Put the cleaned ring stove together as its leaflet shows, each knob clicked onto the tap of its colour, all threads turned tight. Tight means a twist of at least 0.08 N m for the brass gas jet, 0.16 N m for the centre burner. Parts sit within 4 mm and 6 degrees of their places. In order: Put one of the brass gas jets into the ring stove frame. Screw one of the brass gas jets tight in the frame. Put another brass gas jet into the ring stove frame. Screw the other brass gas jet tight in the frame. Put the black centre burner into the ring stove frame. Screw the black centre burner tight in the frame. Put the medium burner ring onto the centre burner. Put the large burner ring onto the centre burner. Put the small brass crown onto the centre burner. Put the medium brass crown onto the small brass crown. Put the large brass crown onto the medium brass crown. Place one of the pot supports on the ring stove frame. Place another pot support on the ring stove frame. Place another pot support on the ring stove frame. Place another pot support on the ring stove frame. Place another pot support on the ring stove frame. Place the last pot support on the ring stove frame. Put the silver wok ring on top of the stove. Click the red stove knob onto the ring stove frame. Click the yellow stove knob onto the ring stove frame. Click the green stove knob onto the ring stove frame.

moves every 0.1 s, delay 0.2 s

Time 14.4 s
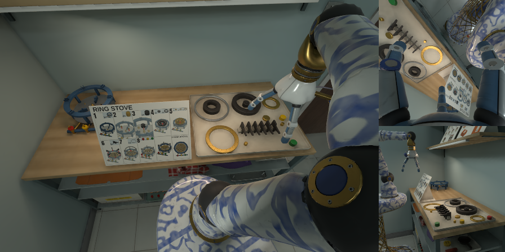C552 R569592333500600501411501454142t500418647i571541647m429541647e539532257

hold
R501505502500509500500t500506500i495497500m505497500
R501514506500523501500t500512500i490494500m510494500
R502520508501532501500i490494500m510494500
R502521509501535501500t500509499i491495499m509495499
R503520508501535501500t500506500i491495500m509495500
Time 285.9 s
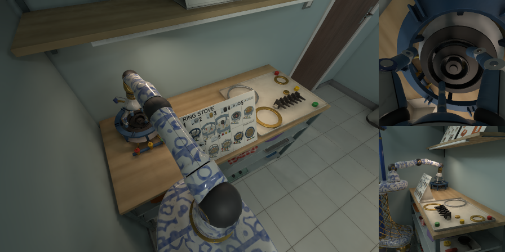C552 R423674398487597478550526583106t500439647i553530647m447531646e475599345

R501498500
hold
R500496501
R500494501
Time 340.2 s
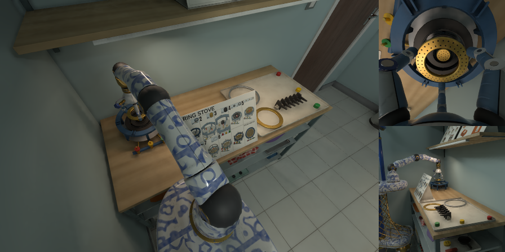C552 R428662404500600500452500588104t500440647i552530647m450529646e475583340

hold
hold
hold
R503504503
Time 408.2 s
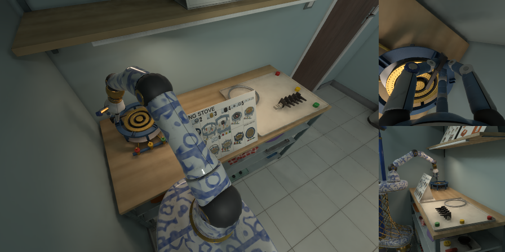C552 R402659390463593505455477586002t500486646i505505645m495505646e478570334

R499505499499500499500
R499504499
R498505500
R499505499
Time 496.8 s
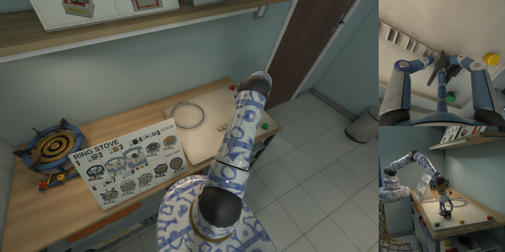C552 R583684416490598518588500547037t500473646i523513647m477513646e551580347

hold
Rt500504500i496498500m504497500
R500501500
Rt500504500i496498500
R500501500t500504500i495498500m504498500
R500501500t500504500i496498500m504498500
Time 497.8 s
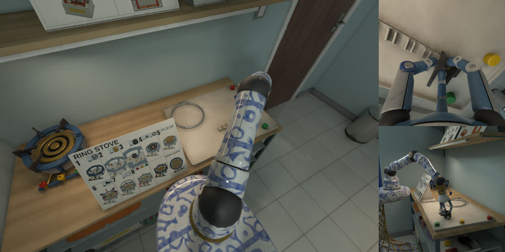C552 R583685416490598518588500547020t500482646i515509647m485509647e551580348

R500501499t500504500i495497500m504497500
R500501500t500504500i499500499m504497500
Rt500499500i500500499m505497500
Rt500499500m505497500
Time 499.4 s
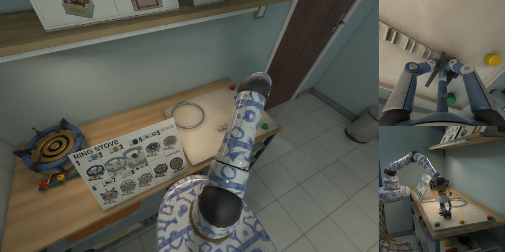C552 R583685416490598518588500547003t500487646i505506644m494505645e551580348

R500488499
R500486500
R499485500500499500500
R494485501500496499500
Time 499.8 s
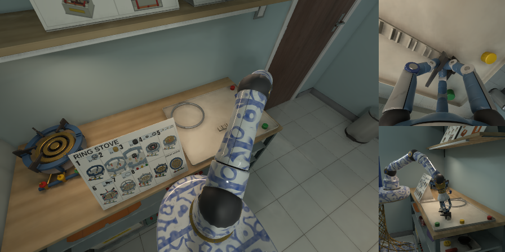C552 R583680416490598518588500547003t500487646i505506644m494505645e550577347

R487485502500491498500
R476486503499482497500
R466488504498474495500
R458490505498468494500
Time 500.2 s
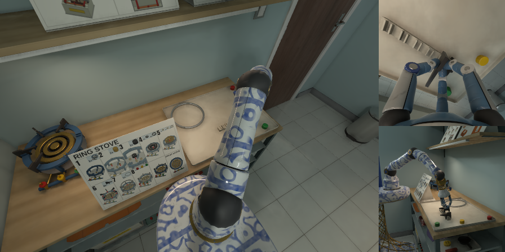C552 R578674417490598517581498559003t500487646i505506644m494505645e547573346

R454490505498465494500
R453491505498464495500
R453491505498464496500
R453492505497465496500
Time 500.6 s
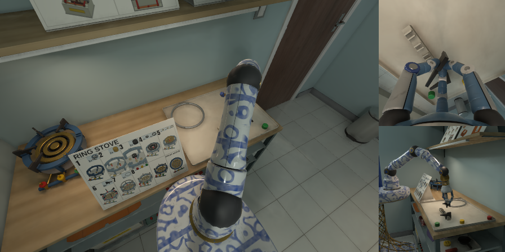C552 R560670418493599510544494590003t500487646i505506644m494505645e538569346

R453491506497465496500
R453492506497464497500
R453492505497464498500
R455492505497465499500
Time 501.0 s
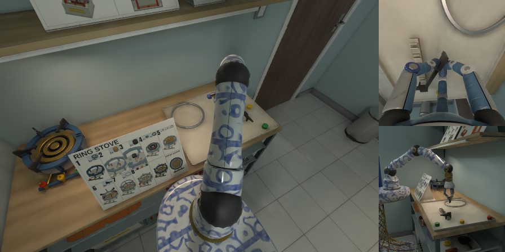C552 R540667421495600503493496600003t500487646i505506644m494505645e530568347

R455492505497466499500
R460493505497470500500
R466494504497474500500
R475495503498481500500
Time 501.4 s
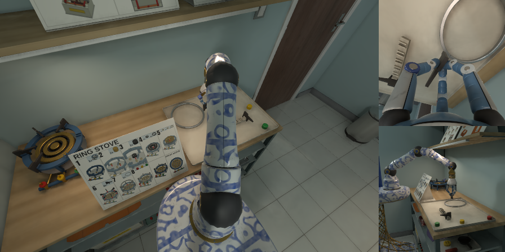C552 R522664422497600497448501585003t500487646i505506644m494505645e523571349

R482497502499487500500
R490498501499493501500
hold
hold
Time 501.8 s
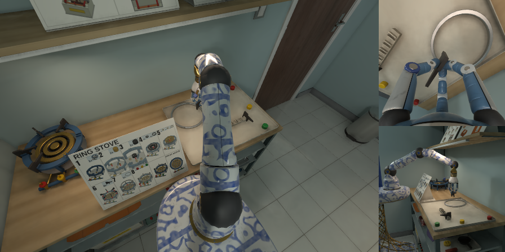C552 R514663423498600494431503572003t500487646i505506644m494505645e520573350

hold
hold
B500501500
B500506500
B501513500
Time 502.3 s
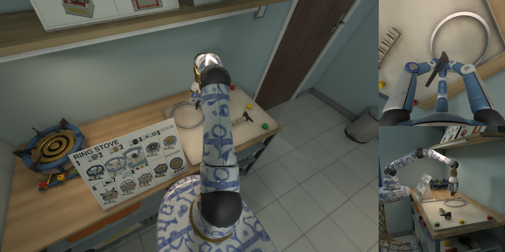C552 R514663423497600494431503572003t500487646i505506644m494505645e520573350

B501521500
B501528500
B501535500
B502541500
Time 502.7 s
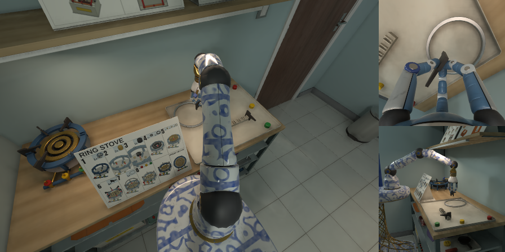C552 R514663423497600494431503572003t500487646i505506644m494505645e520573350

B503547500
B503552501
B502556501
B502559500
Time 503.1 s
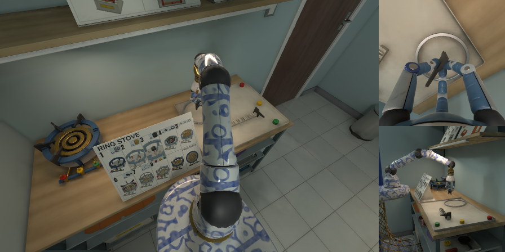C552 R514663423497600494431503572003t500487646i505506644m494505645e520573350

B503562500
B504564500
B503564500
B503564500
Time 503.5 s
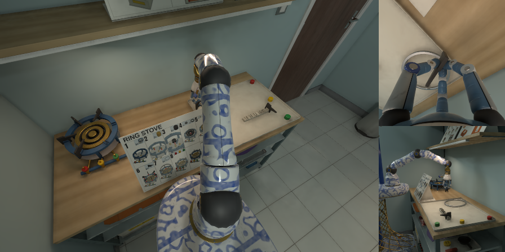C552 R514663423497600494431503572003t500487646i505506644m494505645e520573350

B503563501
B503561501
B502558500
B502555500
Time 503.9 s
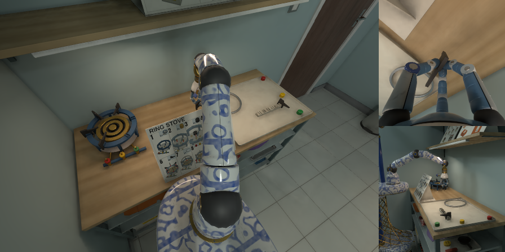C552 R514663423497600494431503572003t500487646i505506644m494505645e521573350

B503551500
B503546500
B502540500
B501533500
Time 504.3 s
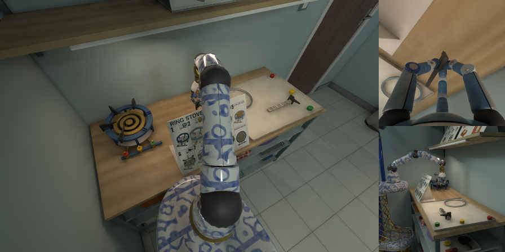C552 R514663423497600494431503572003t500487646i505506644m494505645e521573350

B501526500
B501520500
B501512501
hold
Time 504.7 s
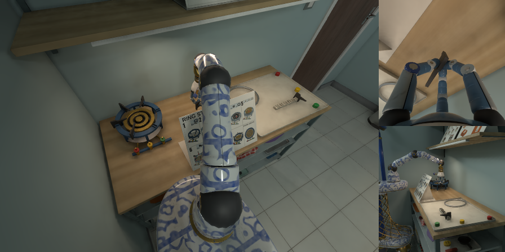C552 R514663423497600494431503572003t500487646i505506644m494505645e521573350

hold
hold
hold
hold
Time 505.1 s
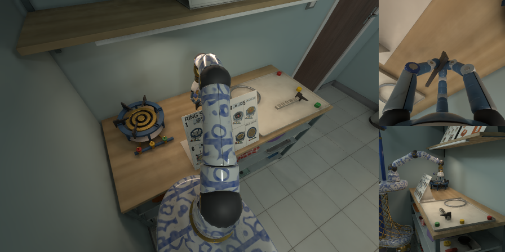C552 R514663423497600494431503572003t500487646i505506644m494505645e520573350

hold
R492498495499493500500
R482496490498484501500
R473495485498476501500
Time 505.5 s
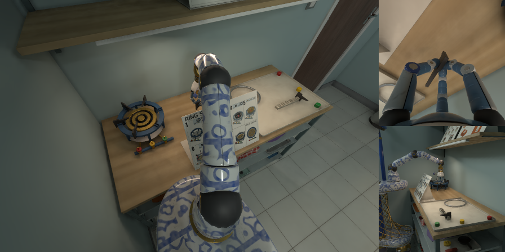C552 R513663422497600493429503570003t500487646i505506644m494505645e520573350

R468495482497471502500
R464494480496468502500
R461493479495466503500
R460493478495464504500
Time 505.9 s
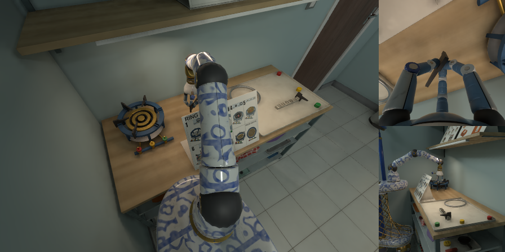C552 R501661415499599489407503537003t500487646i505506644m494505645e516569348

R461493478495465504500
R460493478495465505500
R460494478494465505500
R461494479494465506500
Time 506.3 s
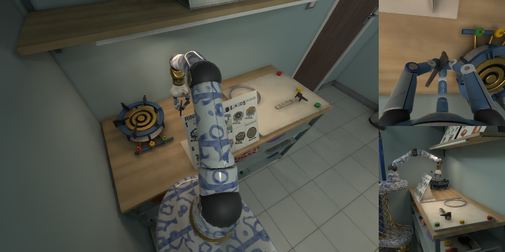C552 R484658406501598482401499487003t500487646i505506644m494505645e511568346

R461494479494466507500
R461494479494466508500
R462496479494467508500
R466499481495471507500
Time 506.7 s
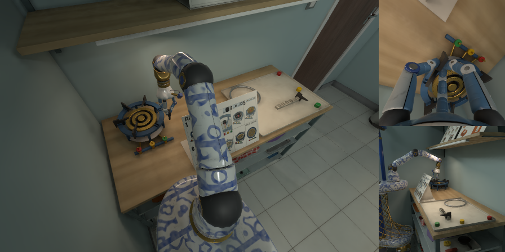C552 R468656397503597475420487441003t500487646i505506644m494505645e505569346

R471502484496476506500
R482507490497485504500
R492510496498493502500
R499507499
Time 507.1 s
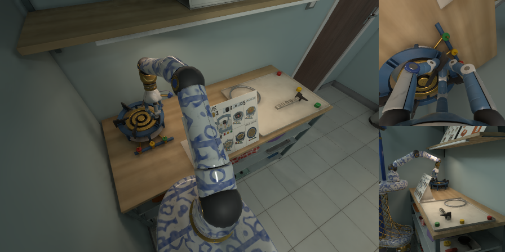C552 R456657390505595471446478419003t500487646i505506644m494505645e500573347

R500502499500500501500
hold
R500499500
hold
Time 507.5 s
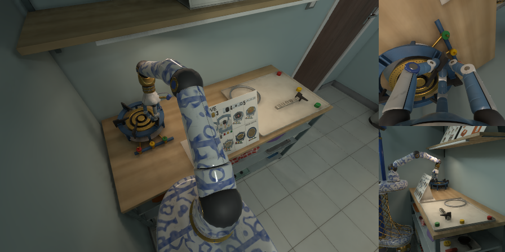C552 R455659390505595470448477418003t500487646i505506644m494505645e500574347

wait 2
R501501500501499500500
R501503500
R501504499501498500500
R501505499502498500500
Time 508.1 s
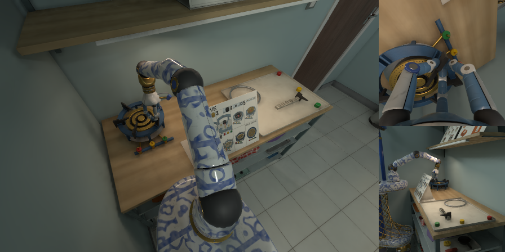C552 R456660390505596471449478417003t500487646i505506644m494505645e500574347

R501504499502498500500
R501504499502499499500
R500504500
R500503500
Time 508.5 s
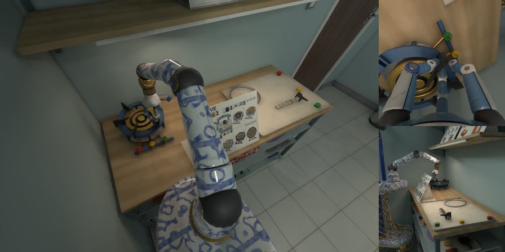C552 R456662390506596473451480415003t500487646i505506644m494505645e500573347

R500502500
R501502500
R500503500
R500503500
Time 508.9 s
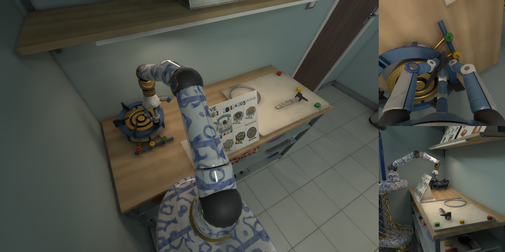C552 R456663390506596474451480415003t500487646i505506644m494505645e500573347

R500502500
R500502500
R500502500
R500503500
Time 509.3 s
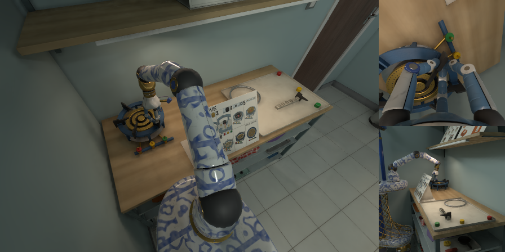C552 R456664390506596474450480415003t500487646i505506644m494505645e500574347

R500499500
hold
hold
hold
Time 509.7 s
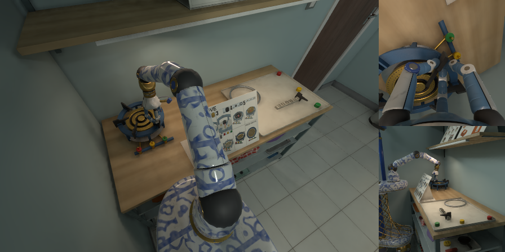C552 R456665390506596474451480415003t500487646i505506644m495505645e500574347

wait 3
R500500501
R501500502500499501500
R502500503
R502500502501500500500
R501501501504500497500
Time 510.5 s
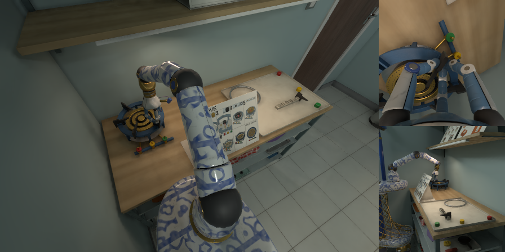C552 R456665390506596474451480415003t500487646i505506644m494505645e500575348

R500501499507500495500
R500499500499500501500
hold
hold
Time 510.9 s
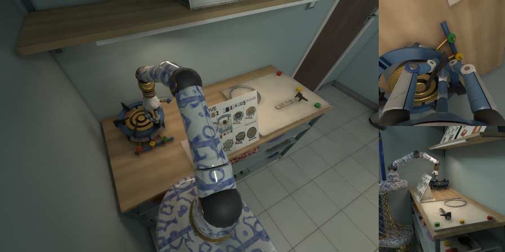C552 R456665390509597479451486414003t500487646i505506644m495506645e499573347

hold
hold
R501500501
hold
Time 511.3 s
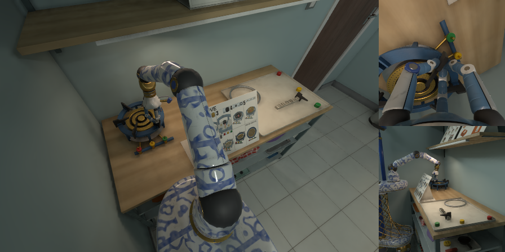C552 R456665390506597475451481415003t500487646i505506644m495506645e500574347

R500500499501500499500
R500500498502501498500
R499501497504501497500
R499501497506500496500
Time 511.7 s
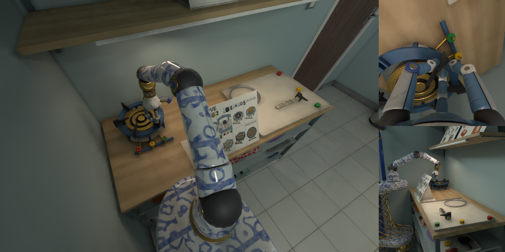C552 R456665390507597476450482415003t500487646i505506644m495506645e499573347

R498501497507499495500
R498502497508500495500
R498503496509500494500
R498502496509500494500
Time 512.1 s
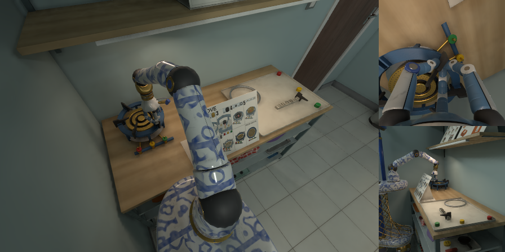C552 R456666389513598485450494414003t500487646i505506644m494505645e496570344

R498502497506500496500
R499502498503500498500
R500502499
R500502499
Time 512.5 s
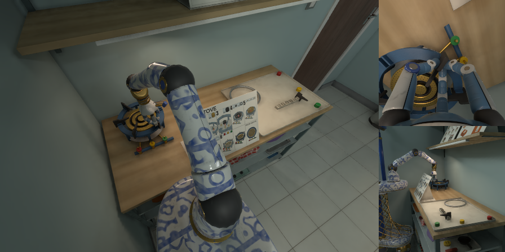C552 R455667388519598494449504414003t500487646i505506644m494505645e493567341

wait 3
Rt500511495i489492493m511492493
Rt500501500i499499500m501499500
R499500500t500499500i501500500m499500500
R500500500t500499500i501501500m499501500
R500499500t500499499i502501499m499501499
R500498500t500498499m498501499
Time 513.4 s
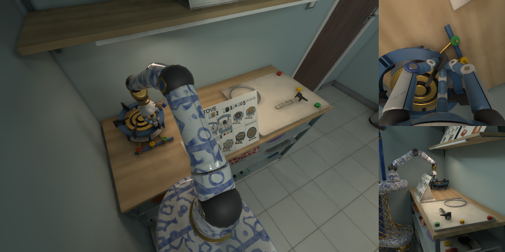C552 R455667388519598494450505414007t500485647i506506645m493506646e493567341

R500494500t500492499i509504500m491504500
R500489500t500490500i511504502m489505501
R500484500t500494500i510504502
R500483500t500499500i506502501m494502501
